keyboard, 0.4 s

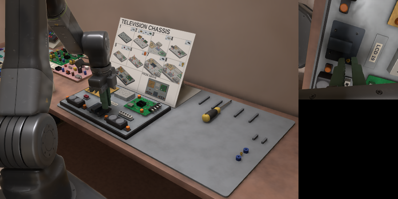R -191 596 1014, 0 100 -1, 35 1 94, 11. Base. Camera 1355, -4 50 86, 100 7 0

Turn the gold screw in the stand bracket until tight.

> a1 f7 q26
